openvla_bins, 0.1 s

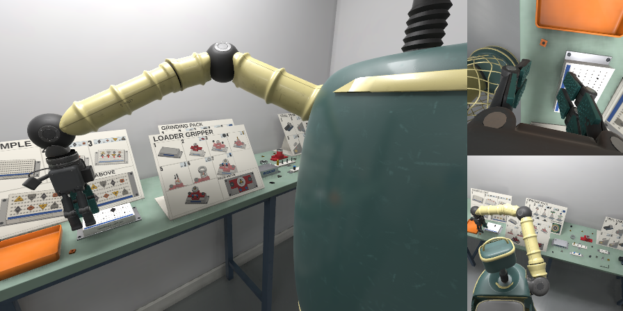R -402 162 564, 11 94 31, -43 -24 87, 55. Base. Camera 1276, -2 -96 -28

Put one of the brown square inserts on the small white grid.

126 138 123 128 133 129 125 128 128 128
